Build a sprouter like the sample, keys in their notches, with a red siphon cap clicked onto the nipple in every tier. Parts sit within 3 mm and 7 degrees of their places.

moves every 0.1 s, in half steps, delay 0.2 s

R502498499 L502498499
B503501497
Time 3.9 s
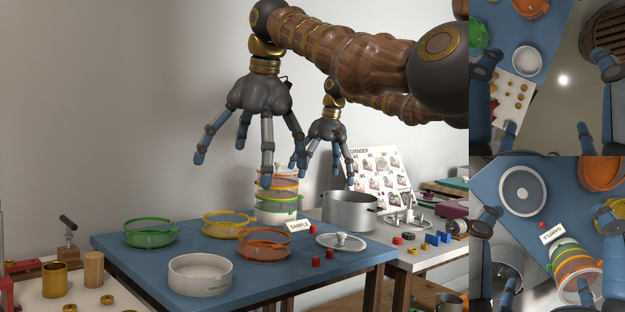C509 R573567621488599499425492565195t500390679i609500679m500609679r391500679e643506538 L512538488493598516597503522195t500610679i610500679m500390679r390500679e566491387

B510505489
B520509477
B530513467
B538516460
B543518454
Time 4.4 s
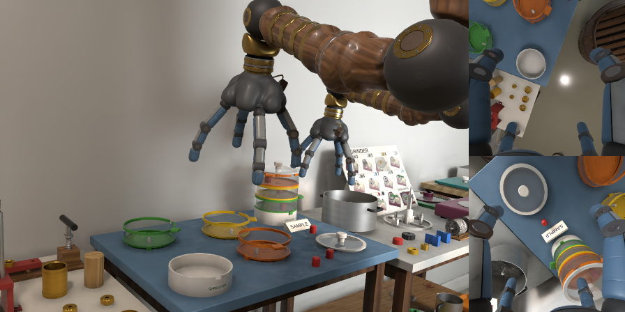C509 R575567625488599500429491570195t500390679i609500679m500609679r391500679e639506538 L506537496494598517599504516195t500610679i610500679m500390679r390500679e552491392

B545518451
B545518451
B542517454
B537515458
L507498497 B529513466
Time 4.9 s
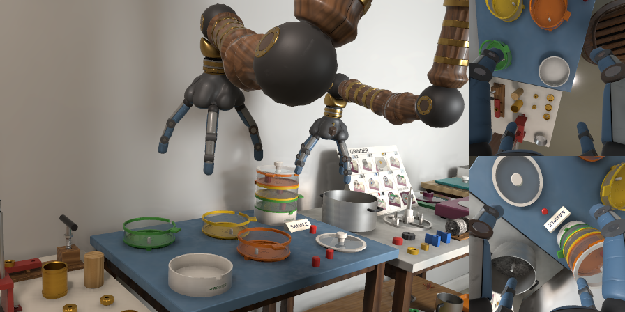C509 R578567635488599502442492581195t500390679i609500679m500609679r391500679e627506538 L486538521497598517600503498195t500610679i610500679m500390679r390500679e515491410

B521509476
B511505487
L505496496
hold
hold
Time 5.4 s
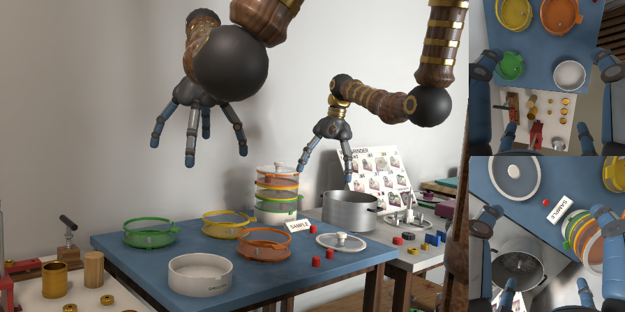C509 R581567640488599503449492586195t500390679i609500679m500609679r391500679e622506538 L481538533499598517599503490195t500610679i610500679m500390679r390500679e501491420

hold
hold
hold
hold
hold
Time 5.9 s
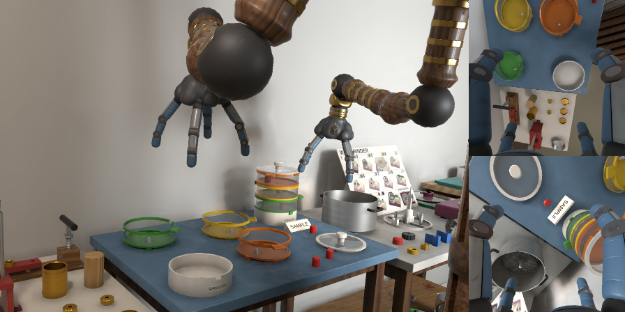C509 R582567640488599503449492586195t500390679i609500679m500609679r391500679e622506539 L481538532499598517599503491195t500610679i610500679m500390679r390500679e501491420

hold
hold
R501498498t500505501i492500502m500492502r508500502
Rt500531508i478500506m500478506r522500506
Rt500534508i478500505m500478505r522500505
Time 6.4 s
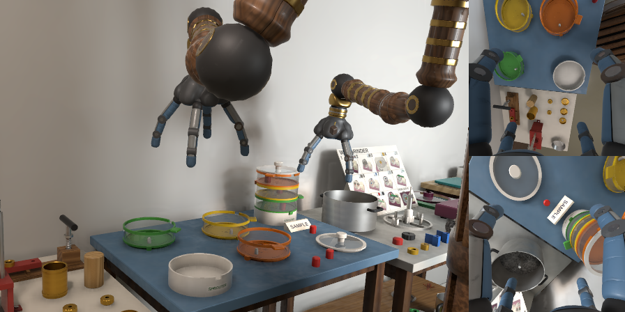C509 R582567639488599503449492586195t500392679i608500679m500608679r392500679e622506538 L481537532498598518599503490195t500610679i610500679m500390679r390500679e501491420

Rt500535505i478500504m500478504r522500504
Rt500539499i478500502m500478502r522500502
Rt500542492i478500501m500478501r522500501
Rt500542486i478500500m500478500r522500500
Rt500539480i478500498m500478498r522500498
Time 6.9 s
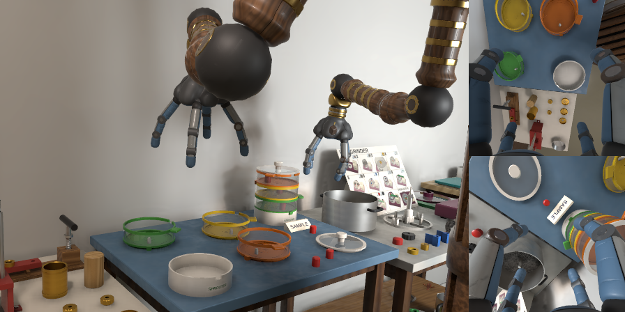C509 R582567639488599503449492586097t500455685i572500686m500572686r428500686e622506539 L481538532498598518599503490195t500610679i610500679m500390679r390500679e501491420

Rt500532481i478500497m500478497r522500497
Rt500525484i479500496m500479496r521500496
Rt500521486i481500495m500482496r519500495
Rt500519486i485500496m500484496r515500496
Rt500519477m500488498
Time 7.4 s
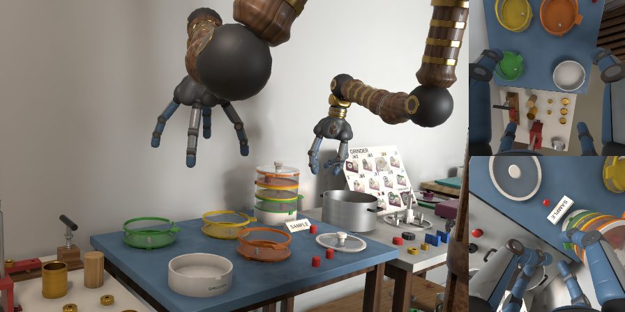C509 R582567640488599503449492586012t500508657i539500681m500539681r461500681e622506539 L481538532498598518599503490195t500610679i610500679m500390679r390500679e501491420

Rt500519472
Rt500514479m500497499
R502496497t500507486
hold
Rt500501497
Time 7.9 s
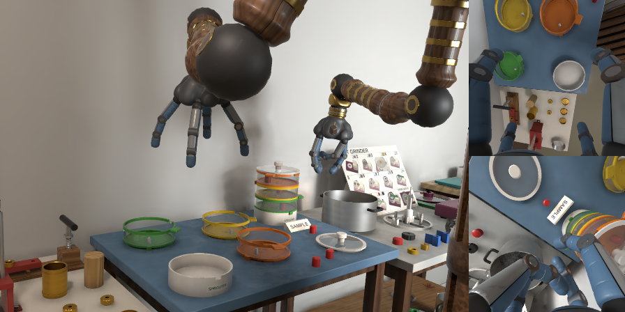C509 R582567639488599503449492586000t500533624i530500679m500527679r470500679e622506538 L481538532498598518599503490195t500610679i610500679m500390679r390500679e501491420

hold
hold
R496512486509490505500t500500501
R491528472518478508500
R487542455527468514500
R483550446533458522500
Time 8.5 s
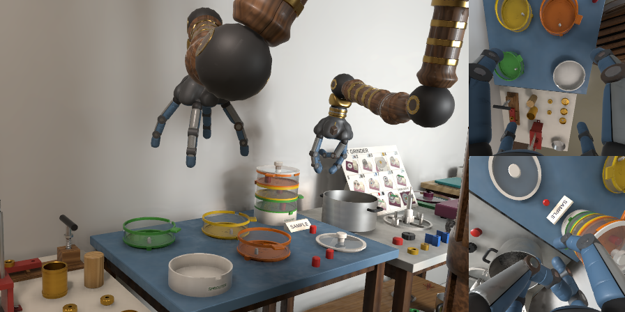C509 R581569638486599506445487582000t500534621i530500679m500527679r470500679e626507533 L481538533499598517599503490195t500610679i610500679m500390679r390500679e501491420

R484558441535454528500
R484560444531456530500
R486562450527460530500
R489562459523466528500
R493552473516476521500
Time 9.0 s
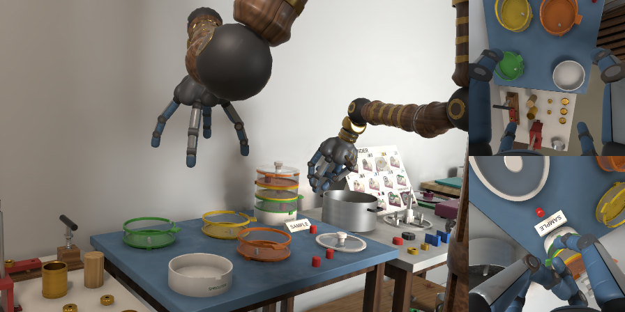C509 R575583625460589522425454548000t500534622i530500679m500527679r470500679e641505512 L481537532498598518599503491195t500610679i610500679m500390679r390500679e501491420

R498536485507488511500
R500518493504496505500
hold
hold
hold
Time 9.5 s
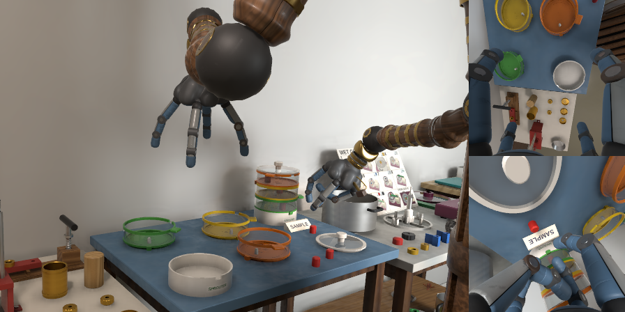C509 R573594620446581523426441532000t500534622i530500679m500527679r470500679e644505509 L481538532498598518599503490195t500610679i610500679m500390679r390500679e501491420

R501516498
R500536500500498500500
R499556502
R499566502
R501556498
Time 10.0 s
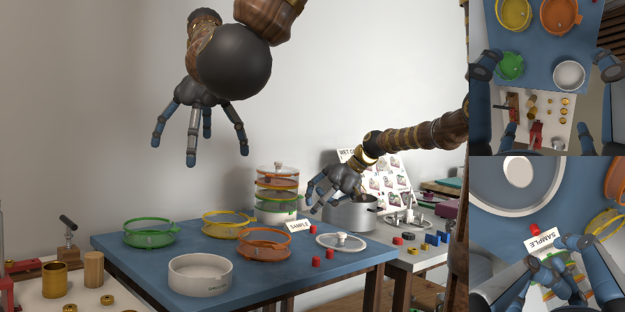C509 R573601620446581523425441531000t500534622i530500679m500527679r470500679e642505512 L481537532498598518599503490195t500610679i610500679m500390679r390500679e501491420

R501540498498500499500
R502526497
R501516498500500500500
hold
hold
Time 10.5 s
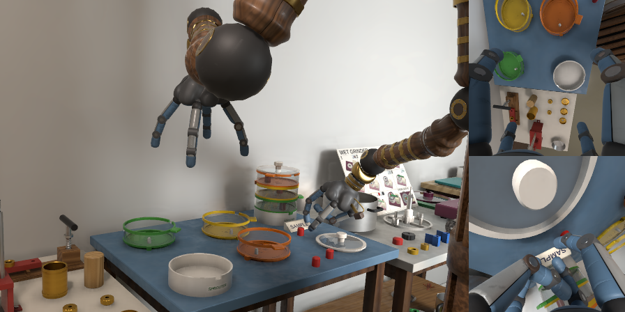C509 R573611620446581522425441531000t500534622i530500679m500527679r470500679e639506516 L481538532498598518599503490195t500610679i610500679m500390679r390500679e501491420

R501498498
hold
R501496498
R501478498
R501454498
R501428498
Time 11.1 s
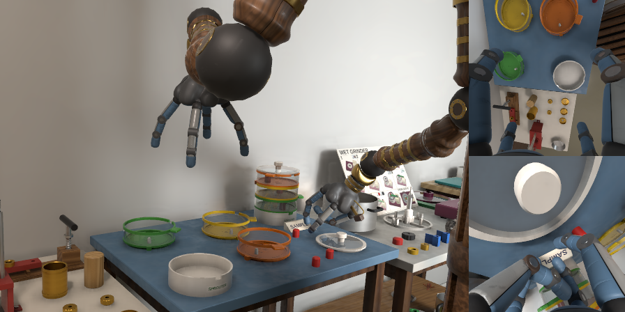C509 R573611620446581522425441531000t500534622i530500679m500527679r470500679e640506516 L481538532498598518599503490195t500610679i610500679m500390679r390500679e501491420

R496410495500502500500
R474420478500512500500
R452442460500524500500
R439480450502530501500e523490465
R439508450502528501500e518494481
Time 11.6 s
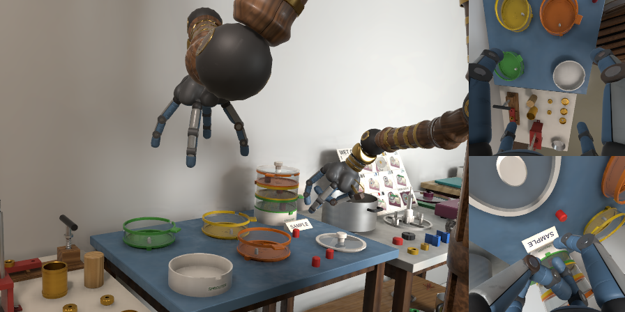C509 R569592617448581526427442536000t500534622i530500679m500527679r470500679e646504506 L481537532498598518599503490195t500610679i610500679m500390679r390500679e501491420

R453518461502520501500e503498490
R472514477501514503500e494498494
R488508488
R498502496500502500500
hold
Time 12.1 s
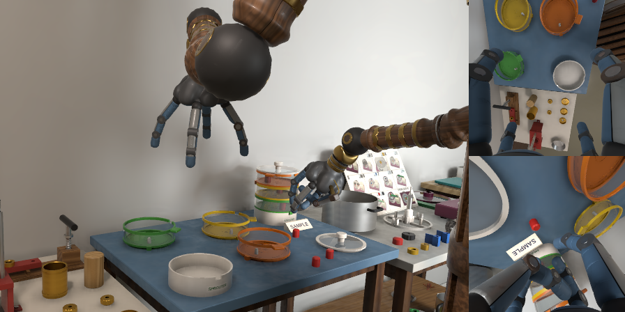C509 R557594608454581536436441550000t500534622i530500679m500527679r470500679e647502502 L481538532499598518599503490195t500610679i610500679m500390679r390500679e501491420

hold
R503516499
R504536498
R503554499
R503564499500498500500
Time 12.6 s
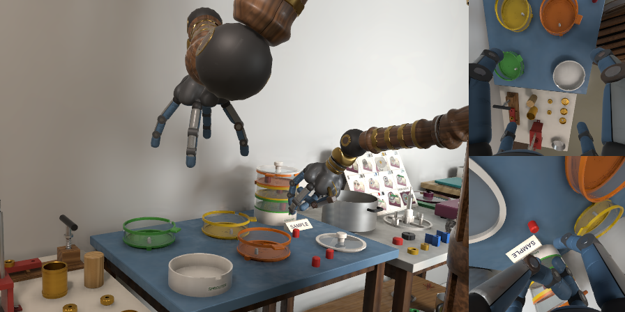C509 R557597608454581536436441550000t500534622i530500679m500527679r470500679e646503503 L481538532498598518599503490195t500610679i610500679m500390679r390500679e501491420

R503556499
R503540499
R501526498
R502516497
R502508497
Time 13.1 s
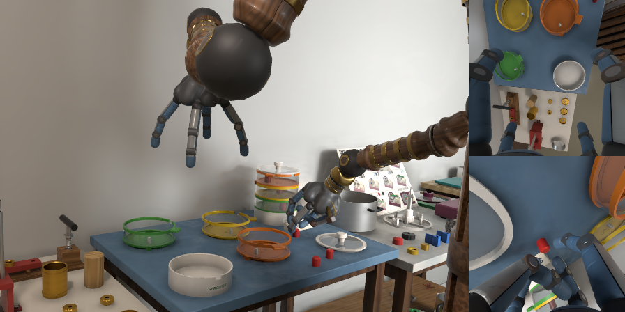C509 R557611608454581536436441549000t500534622i530500679m500527679r470500679e644504508 L481538532498598518599503490195t500610679i610500679m500390679r390500679e501491420

hold
hold
R502498501
hold
hold
hold
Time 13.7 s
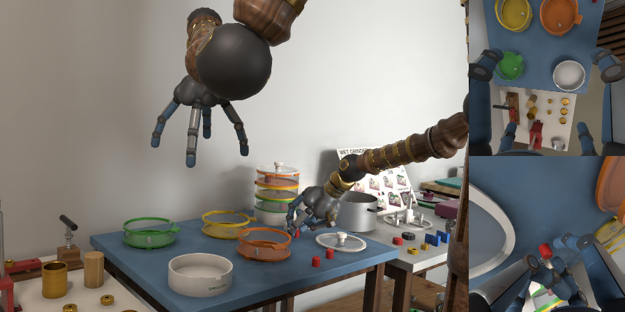C509 R557612608454581536436441549000t500534622i530500679m500527679r470500679e643504509 L481538532499598518599503490195t500610679i610500679m500390679r390500679e501491420

R502500501
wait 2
R501498498
hold
Ri491500500r509500500
hold
Ri491500500r509500500
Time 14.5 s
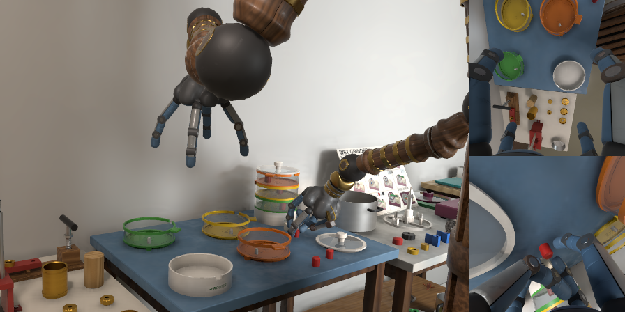C509 R557612608454581536436441549000t500534622i526500679m500527679r474500679e643504509 L481538532498598518599503490195t500610679i610500679m500390679r390500679e501491420

Ri491500499r509500499
Ri493500500r507500500
Ri493500499r507500499
Ri490500498r510500498
Ri487499496r513499496
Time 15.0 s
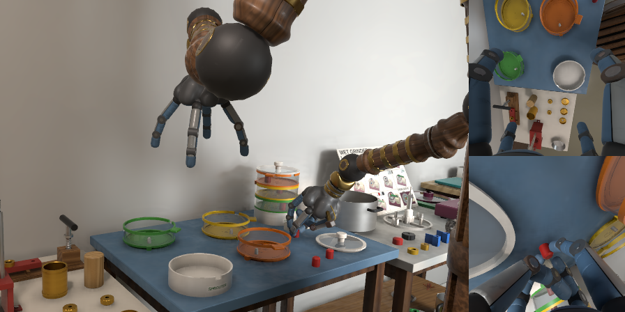C509 R557612608454581536436441549000t500534622i519500681m500527679r481500681e643504509 L481538532498598518599503490195t500610679i610500679m500390679r390500679e501491420

Ri484499493r516499493
Ri483498491r517498491
Ri485498492r515497492
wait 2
R503476499
R501448498
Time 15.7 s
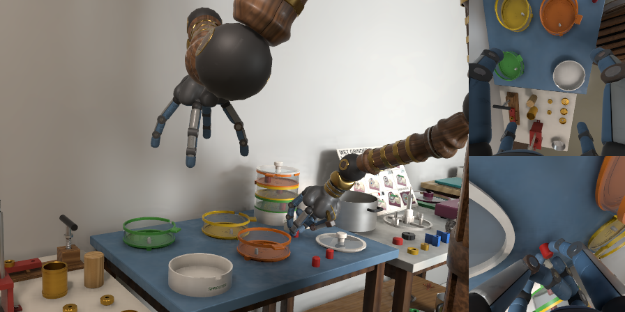C509 R557612608454581536436441549000t500534622i518500682m500527679r482500682e643504509 L481538532499598518599503490195t500610679i610500679m500390679r390500679e501491420

R495418492499494502500
R490404482499482502500
R475428464500462500500
R459464448500444500500
R451486441499436502500
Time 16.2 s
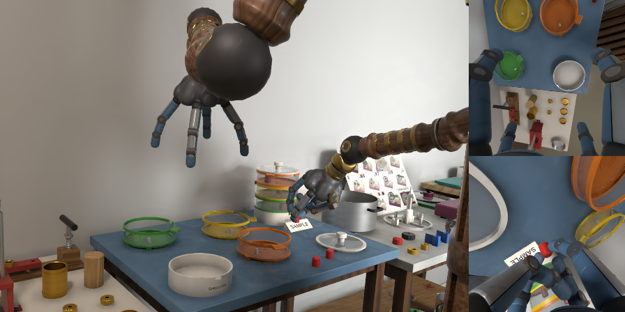C509 R555594605450581531432441543000t500534622i518499682m500527679r482497682e650503505 L481537532499598518599503490195t500610679i610500679m500390679r390500679e501491420

R450492440499434502500
R450496440499434502500
R451496438499434502500
R449496437499434502500
R449498437500434500500
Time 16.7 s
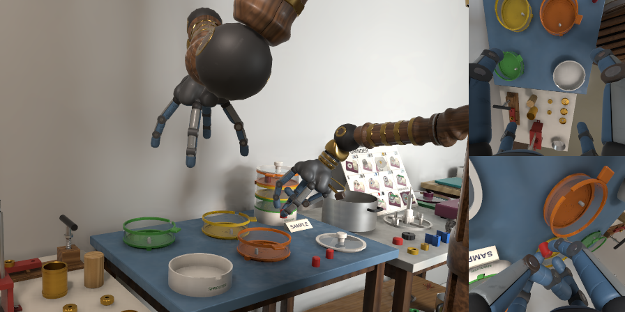C509 R540591586441581495419441493000t500534622i518499682m500527679r482497682e648504515 L481538532498598518599503490195t500610679i610500679m500390679r390500679e501491420

R449498437500434500500
R449500437498434499500
R450506443498438499500
R456512448497444501500
R470520464498462499500
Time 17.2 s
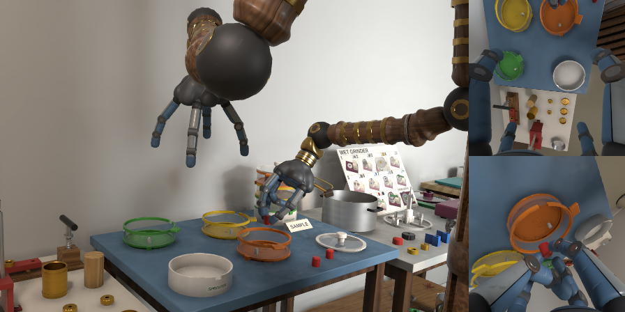C509 R528591570453581465435441452000t500534622i518499682m500527679r482497682e633507527 L481538532498598518599503491195t500610679i610500679m500390679r390500679e501491420

R484524479500480500500
R494514490500492500500
R500504496500498500500
hold
hold
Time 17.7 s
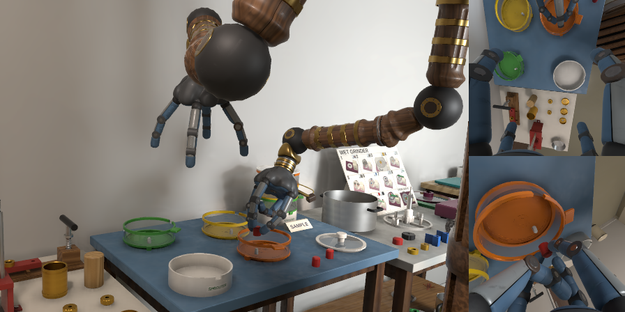C509 R522596563463581454449441438000t500534622i518499682m500527679r482497682e624507531 L481538532499598518599503490195t500610679i610500679m500390679r390500679e501491420

R501510503
R502522504
R503532502502498501500
R504538500
R503534499
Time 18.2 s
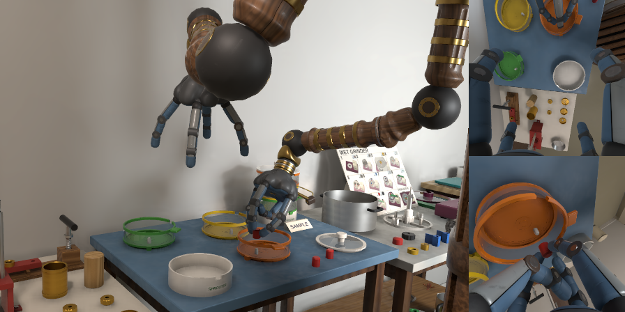C509 R522600563463581454449441437000t500534622i518499682m500527679r482497682e622507532 L481538532499598518599503491195t500610679i610500679m500390679r390500679e501491420

R503526499
R501520498
R501516498
R503514499
R502508501
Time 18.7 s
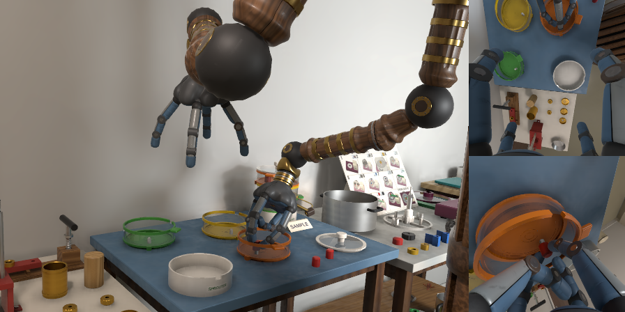C509 R523608563463581454450441437000t500534622i518499682m500527679r482497682e619506533 L481538532498598518599503490195t500610679i610500679m500390679r390500679e501491420

R501504498
R501500498
hold
hold
Ri507500501r493500501
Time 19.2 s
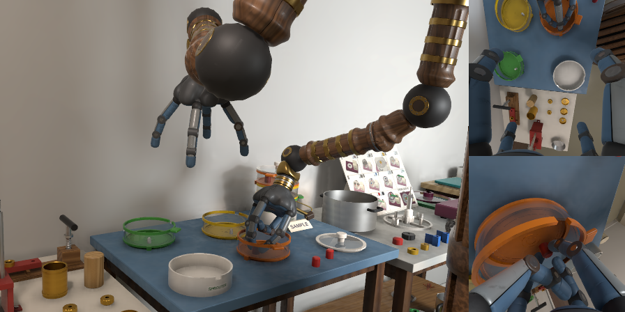C509 R523610563463581454450441437000t500534622i518499682m500527679r482498682e618506533 L481538532498598518599503490195t500610679i610500679m500390679r390500679e501491420

Ri509500501r491500501
Ri509500500r491500500
Rr494501500
Ri502501498r498501498
Ri500501498r500502498
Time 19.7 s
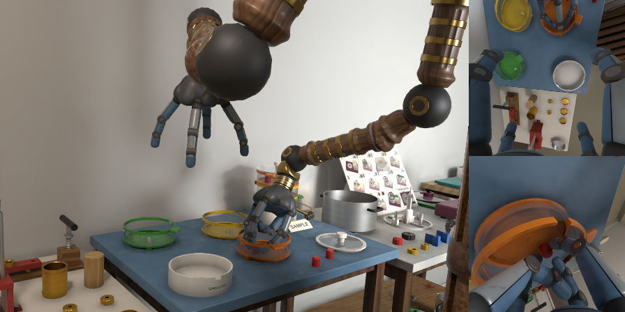C509 R523610563463581454450441437000t500534622i527499682m500527679r473498682e618506533 L481538532499598518599503490195t500610679i610500679m500390679r390500679e501491420

Ri500501498
hold
Rr499500499
Rr499500499
hold
hold
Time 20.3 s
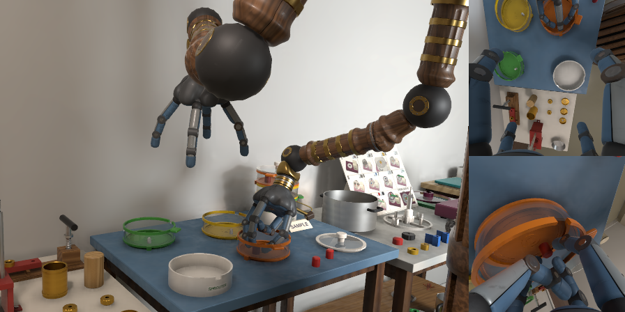C509 R523610563463581454450441437000t500534622i527500679m500527679r473500679e618506533 L481538532499598518599503490195t500610679i610500679m500390679r390500679e501491420

R501478498505500496500
R499458497511500490500
R499460495523500481500
R498468492531500474500
R496478491536500470500
R493484491538500471500
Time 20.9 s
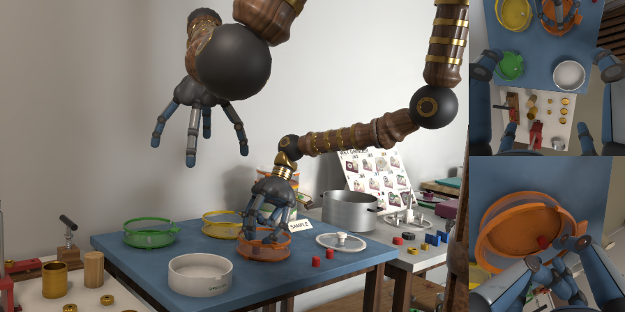C509 R522603563472589465444455430000t500534622i527500679m500527679r473500679e623507530 L481538532499598518599503490195t500610679i610500679m500390679r390500679e501491420

R493488491535500472500
R495488492531500474500
R498490496525500482500
R499494497516500489500
R501498498507500492500
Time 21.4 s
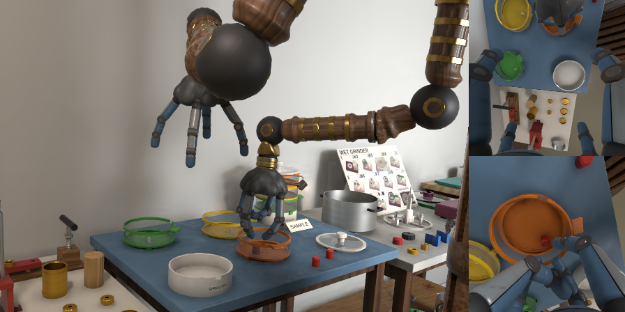C509 R522599562496600495437494422000t500534622i527500679m500527679r473500679e620507529 L481538532499598518599503490195t500610679i610500679m500390679r390500679e501491420

hold
hold
hold
Ri491500500m500509499r509500500
hold
